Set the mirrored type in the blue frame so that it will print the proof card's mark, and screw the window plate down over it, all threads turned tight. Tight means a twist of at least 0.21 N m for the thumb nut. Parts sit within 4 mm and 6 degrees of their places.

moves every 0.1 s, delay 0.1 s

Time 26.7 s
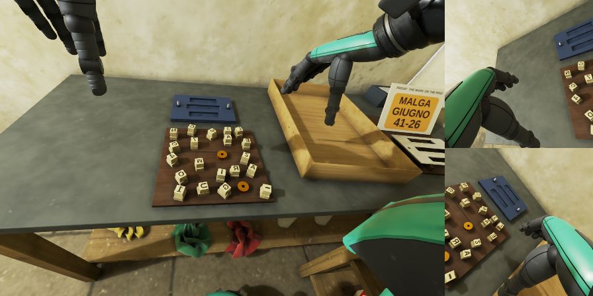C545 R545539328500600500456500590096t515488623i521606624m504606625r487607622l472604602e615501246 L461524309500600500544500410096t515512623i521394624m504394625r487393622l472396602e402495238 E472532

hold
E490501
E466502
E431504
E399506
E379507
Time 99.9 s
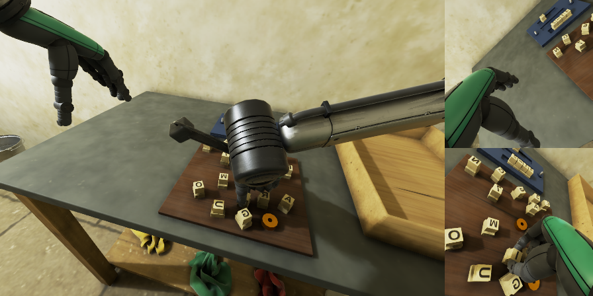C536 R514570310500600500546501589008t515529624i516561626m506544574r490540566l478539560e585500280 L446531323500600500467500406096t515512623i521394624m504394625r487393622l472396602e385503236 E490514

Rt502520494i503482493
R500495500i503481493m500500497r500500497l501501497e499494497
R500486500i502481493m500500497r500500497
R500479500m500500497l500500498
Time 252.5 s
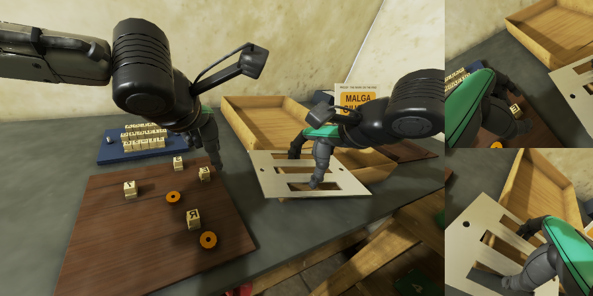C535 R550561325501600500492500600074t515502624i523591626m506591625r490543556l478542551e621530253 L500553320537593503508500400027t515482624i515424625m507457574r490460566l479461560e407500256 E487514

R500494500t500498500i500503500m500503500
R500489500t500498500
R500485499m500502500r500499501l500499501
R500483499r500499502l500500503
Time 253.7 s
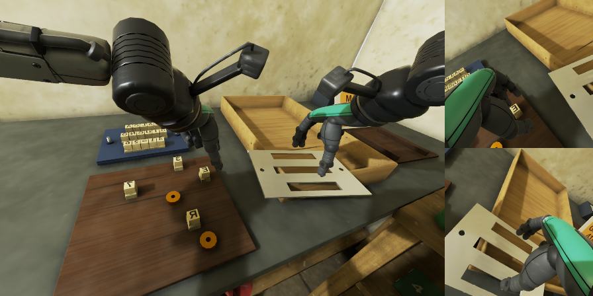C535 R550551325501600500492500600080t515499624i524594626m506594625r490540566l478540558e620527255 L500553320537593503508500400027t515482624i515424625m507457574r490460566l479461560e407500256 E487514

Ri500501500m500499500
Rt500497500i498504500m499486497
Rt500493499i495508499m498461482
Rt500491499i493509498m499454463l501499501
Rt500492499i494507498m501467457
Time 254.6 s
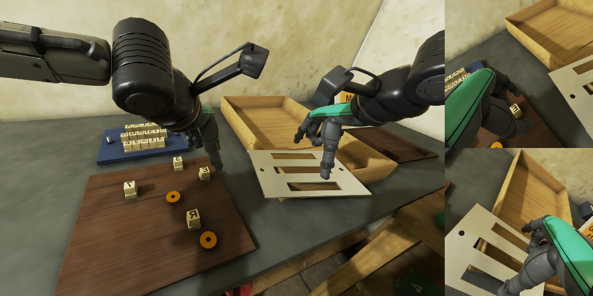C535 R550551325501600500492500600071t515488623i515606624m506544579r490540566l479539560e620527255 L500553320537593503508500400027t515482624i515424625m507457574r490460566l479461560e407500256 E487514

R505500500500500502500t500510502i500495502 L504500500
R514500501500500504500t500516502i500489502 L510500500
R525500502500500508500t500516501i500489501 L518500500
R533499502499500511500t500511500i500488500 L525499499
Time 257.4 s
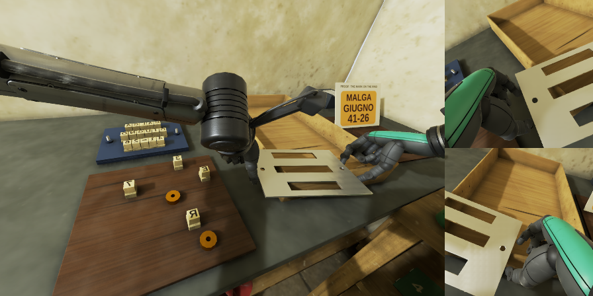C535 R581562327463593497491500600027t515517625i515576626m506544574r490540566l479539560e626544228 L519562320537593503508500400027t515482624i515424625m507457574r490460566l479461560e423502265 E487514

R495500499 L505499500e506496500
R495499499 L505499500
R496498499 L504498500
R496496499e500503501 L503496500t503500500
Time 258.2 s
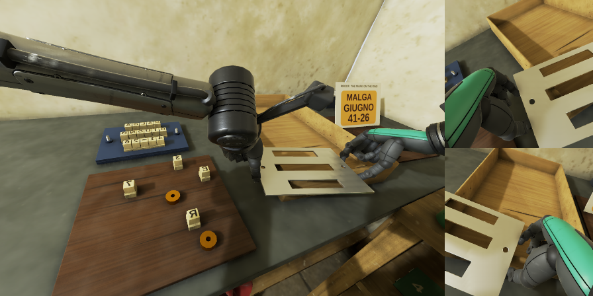C535 R580560327463593497492500600027t513518624i514577625m506544574r490540566l479539560e626544229 L520560321536593503509500400027t513482624i514423625m507457574r490460566l479461560e425500265 E487514

R497488499 L503487499t505500500
R497491499t506500500 L503491499i502501500
R497494499 Lt506500501
hold
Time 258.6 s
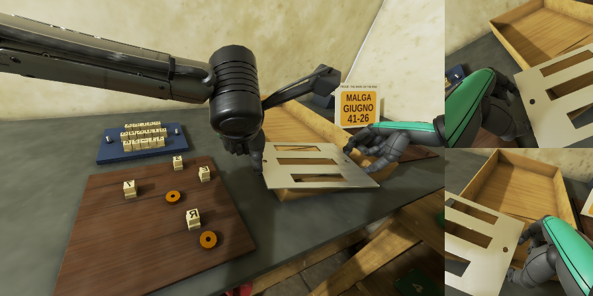C535 R580556327463593497492500600028t514517624i515576625m506544574r490540566l479539560e626543230 L520556321536593504509500400027t513482624i514424626m507457574r490460566l479461560e425499264 E487514

Ri502499500 Lt506500501i502501500
Rt506500501 L503498499
R496498499 L503497499t507500500
R493494500 L500493499500500499500i502500500
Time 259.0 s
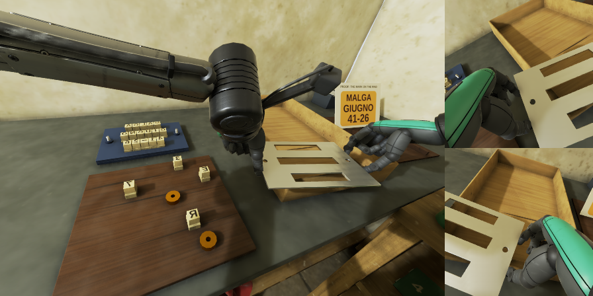C535 R580556327463593497492500600027t514517624i515576625m506544574r490540566l479539560e626543230 L520556321536593503509500400027t514483625i515424625m507457574r490460566l479461560e425499264 E487514

R489490502t506500500 L497489501
R483488505501498501500 L490487503t507499500
R477488508501497501500t507500500 L484488505500499499500
R470489511500497500500 L478490506t508499500e485497492
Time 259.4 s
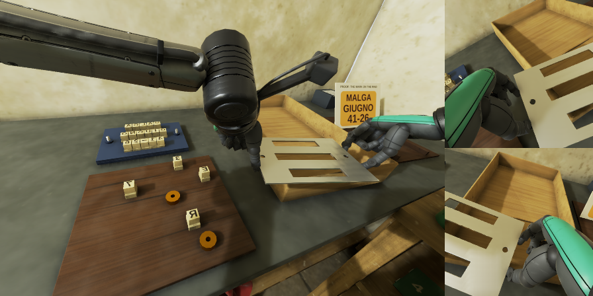C535 R578553329463593497491500600028t514517624i515576625m506544574r490540566l479539560e626541233 L518553322537593504509500400027t514483625i515424625m507457574r490460566l479461560e422499263 E487514

R465491513500497500500i501500500 L473491508500498499500
R460492515500497500500 L468492510500498500500
R456494516500497501500t506501500 L465494511500498500500
R454494517500497501500 L463495511500497499500
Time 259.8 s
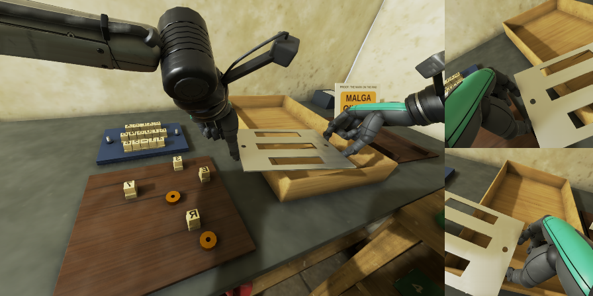C535 R566550334463593495488500599028t515517624i515576625m506544574r490540566l479539560e625535242 L506550325537593505512500401027t515483624i515424625m507457574r490460566l479461560e415499260 E487514

R454496517500496501500t507501500 L462496511500497499500e476505487
R454496517 L463496511500497500500e479504487
R455497517501497501500e484480532 L463497511500498500500e481505488
R455498517501497500500e481479531 L463499511500498500500e481506488
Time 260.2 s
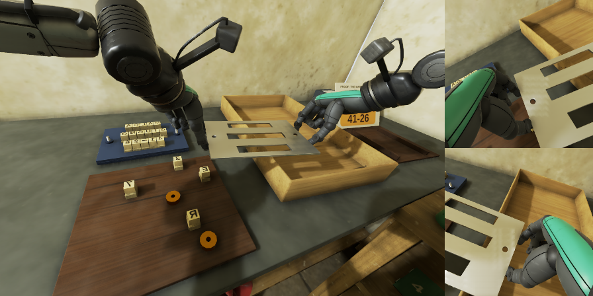C535 R550548342463593493484500599027t515518624i515576625m506544574r490540566l479539560e620528255 L490548330536593506517500401027t515483624i515424625m507457574r490460566l479461560e405501255 E487514

R454498517501496500500 L463498512501497499500
R454499517 L463499512501497499500
R454498518500497501500 L462499512500497500500i501500500
R454498517500497501500 L462499512500498500500
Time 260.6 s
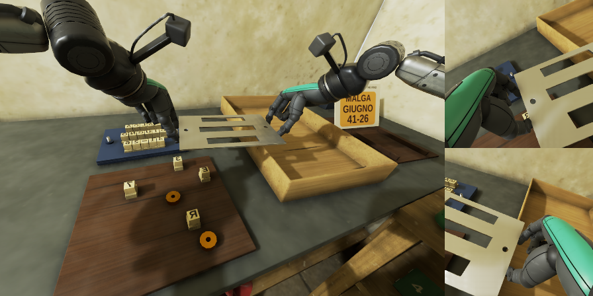C535 R533548349464593492479500598027t515518624i515576625m506544574r490540566l479539560e612521267 L474548335536593508521500402027t515483624i516424625m507457574r490460566l479461560e397505250 E487514

R454498517501496501500e470486528 L463499512500497500500i500501500e489506491
R455498517501497501500e468487526 L463499512e489505490
R455497517501497501500i501499501e466489525 L463498511501497500500e490504490
R455499517501497501500e464492525 L463499511501497499500
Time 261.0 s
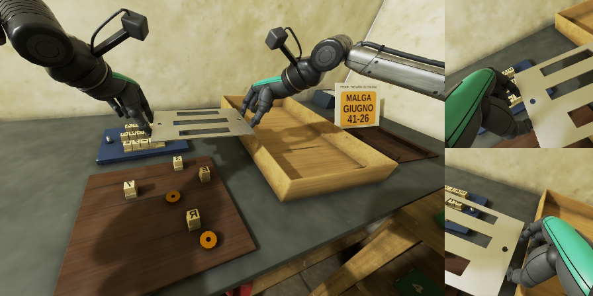C535 R517548357464593491475500597027t515518624i515576625m506544574r490540566l479539560e601516279 L458548341536593509524500403027t515483624i515424625m507457574r490460566l479461560e392508246 E487514

R454499517501497501500t506500500 L463500512500497499500
R454501517500497500500 L463502512500497500500
R454502517500497500500 L463503512500497500500
R455504516501497501500 L463505512500497500500
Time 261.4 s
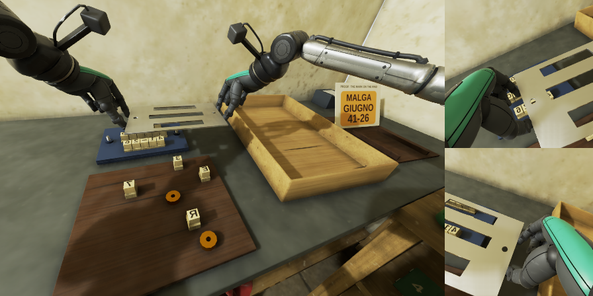C535 R500548365465593489471500596027t515518624i515576626m506544574r490540566l479539560e586513288 L443549345536593510528500404027t515483624i515424625m507457574r490460566l479461560e388511243 E487514

R455506516501497501500i501499499 L463507512501497500500t506500499
R457510516501497501500e455503514 L465510511501497500500i501500500e496505498
R459513515e456506511 L467514511501497500500
R464515512501498501500i500500499 L472516510
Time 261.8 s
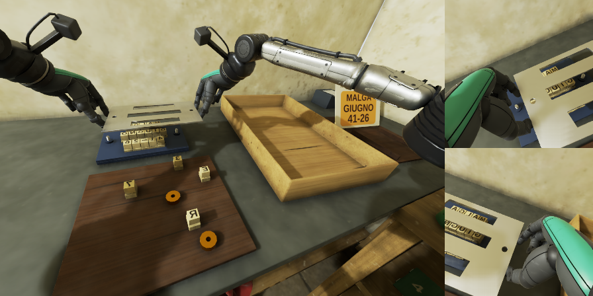C535 R484551372465593487467500594027t516517624i516576625m506544574r490540566l479539560e569515295 L427552350535593512532500405027t516483624i515424625m507457574r490460566l479461560e386514242 E487514

R470518510t505500501i499500500 L478518508500498500500
R478520507 L486520505t505499501
R485520504501499501500i500500501 L492520503
R491517500t505501500 L498518502
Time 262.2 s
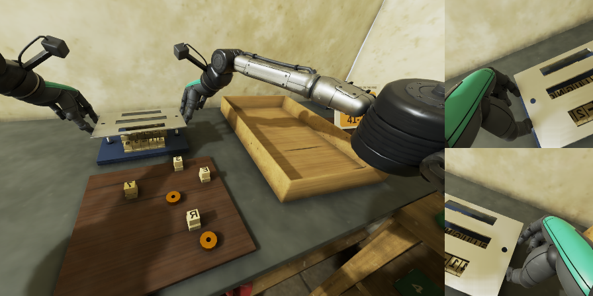C535 R473560377465593487465500594028t515517625i515576625m506544574r490540566l479539560e556520298 L417560354535593512535499406027t516483624i515424625m507457574r490460566l479461560e385518242 E487514

R495514499 L501514501
R497507498 L503507500
R497502498
L503499500t504500500
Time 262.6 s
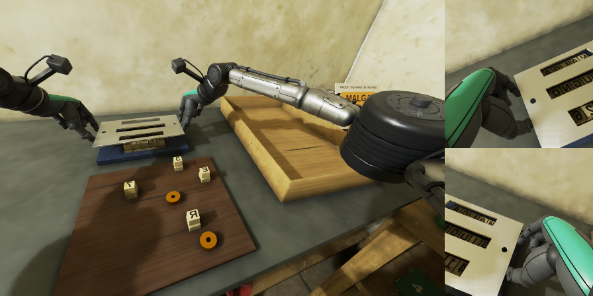C535 R471566378465593487464499593028t515517625i515577626m506544574r490540566l479539560e555524298 L415566355535593512535500406027t516482624i515424625m507457574r490460566l479461560e385520242 E487514

hold
Lt504500501
R498499499501501501500 L504497501502500501500
R499500500503501503500t505501499 L505496504504501503500
R500500499503501504500 L505496504504501503500t504500500
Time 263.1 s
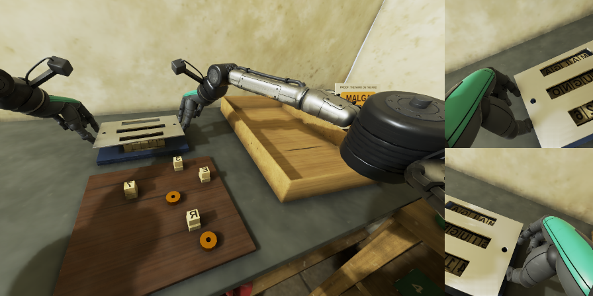C535 R471566378465593488464499593028t515517625i515577626m506544574r490540566l479539560e555524298 L415567355534593513535500406027t516483625i515424625m507457574r490460566l479461560e385520242 E487514

R499501499i501499499 L505499503
R498502498 L503502501t503500500
R496503498500500501500 L503504500t503500500
R496503498 L503502500
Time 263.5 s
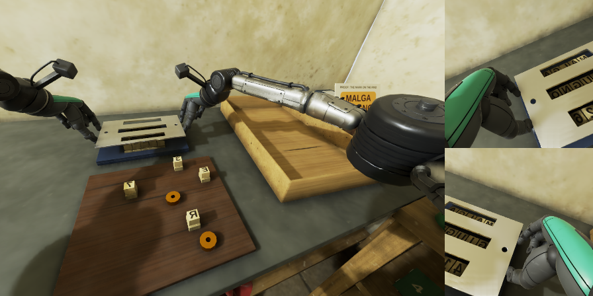C535 R472567379462592491466495594027t515518624i515576625m506544574r490540566l479539560e558525299 L416567356531594516534504406027t515483625i515424625m507457574r490460566l479461560e385520243 E487514

R497501498t501504500i500497500
Rt501509499i501491499m501500497r500500498l500500498 Lt504500499
Rt501515498i502486498r500500497l501500497 L503498500501501500500
Rt500510499i501489499m500500497
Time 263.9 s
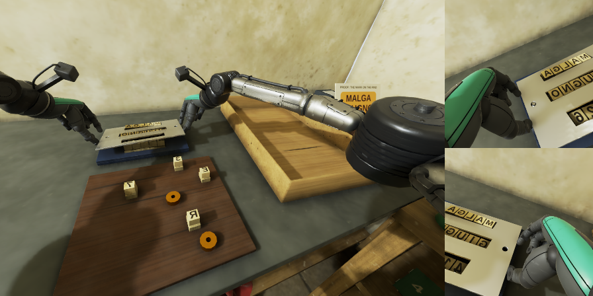C535 R472569379461592491466495594023t515521624i515575625m506544574r490540566l479539559e558525299 L416568356532594516534504406027t514483625i516424625m507457574r490460566l479461560e385521243 E487514

Rt500503500i500496500m500500497r500500497l501501497 Lt505499500
Rt501496501i500502501m500500497r500500497 Li499500500
Rt501494501i500504501m500500497l500500498
Rt501493501i500506501m500500497r500501498l500501498
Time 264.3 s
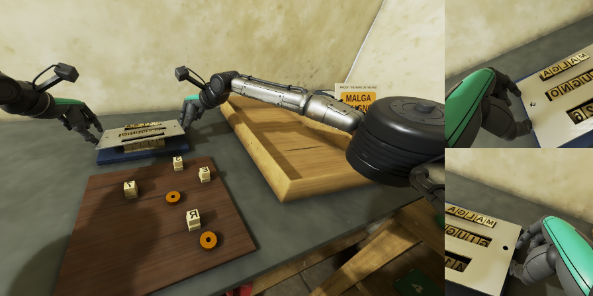C535 R472569379461592491466495594012t514528623i515567624m506544569r490540562l479540555e558525299 L416568356532594516533505406028t514483624i516424625m507457574r490460566l479461560e385521243 E487514

R499498496500500500500m500500499l500501500
R500498494500501500500t501496501i500504501m500500502r500501501l500500501e505493499 L501498500500501500500t505499500
R500498494501502501500t501497500i500503500l500499502 L501498500501502500500t505498500
R500498495501502501500m500500503r500500503l500499502 L501498500501502500500t506498501
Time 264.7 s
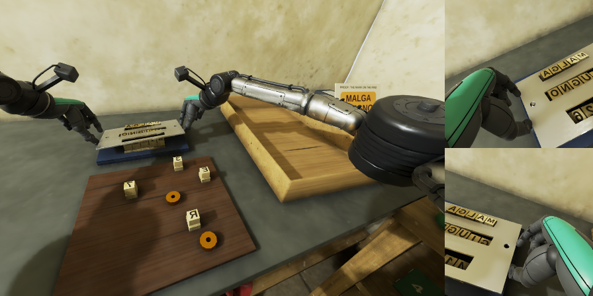C535 R472568378461592491467495594021t514522624i515572625m506544568r490541560l479541555e559524298 L416568356532594516533505406027t514483624i515424625m507457574r490460566l479461560e385521243 E487514

R499499496502501501500t501498500m500500503l500499502 L501498500502501501500
R499499497503500502500i500501500 L502498499503500502500
R499500498503499503500r500500501l500500501 L502499499503500502500
R499500498503500503500m500500501 L502499499503500501500e499496497
